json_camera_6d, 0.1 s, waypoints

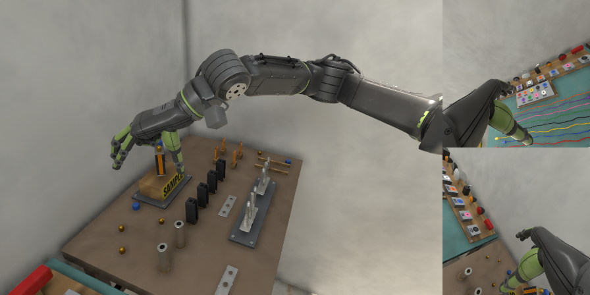R -137 34 489, -23 80 55, -97 -14 -21, 96, tips 15 -12 123, 23 106 124, 6 106 125, -10 40 66, -22 39 60. L -141 224 -58, -3 85 52, 99 10 -11, 96, tips 15 12 123, 21 -106 124, 4 -106 125, -13 -107 122, -28 -104 102. Base. Camera 547, 3 -85 -52
{"right": {"position": [-0.137, 0.034, 0.489], "rotation": [0.090, 0.578, -0.811, -0.969, -0.137, -0.206], "gripper": 0.096, "thumb": [0.015, -0.012, 0.123], "index": [0.023, 0.106, 0.124], "middle": [0.006, 0.106, 0.125], "ring": [-0.010, 0.040, 0.066], "little": [-0.022, 0.039, 0.060]}, "left": {"position": [-0.141, 0.224, -0.058], "rotation": [0.142, -0.513, 0.846, 0.989, 0.099, -0.106], "gripper": 0.096, "thumb": [0.015, 0.012, 0.123], "index": [0.021, -0.106, 0.124], "middle": [0.004, -0.106, 0.125], "ring": [-0.013, -0.107, 0.122], "little": [-0.028, -0.104, 0.102]}, "base": [0.000, 0.000, 0.000]}

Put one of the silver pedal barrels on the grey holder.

{"right": {"position": [-0.103, 0.039, 0.512], "rotation": [-0.081, 0.523, -0.848, -0.995, -0.098, 0.034], "gripper": 0.096, "thumb": [0.015, -0.012, 0.123], "index": [0.023, 0.106, 0.124], "middle": [0.006, 0.106, 0.125], "ring": [-0.010, 0.040, 0.066], "little": [-0.021, 0.039, 0.059]}, "left": {"position": [-0.141, 0.223, -0.058], "rotation": [0.142, -0.513, 0.847, 0.989, 0.100, -0.105], "gripper": 0.096, "thumb": [0.015, 0.012, 0.123], "index": [0.021, -0.106, 0.124], "middle": [0.004, -0.106, 0.125], "ring": [-0.013, -0.107, 0.122], "little": [-0.028, -0.104, 0.102]}, "base": [0.000, 0.000, 0.000]}
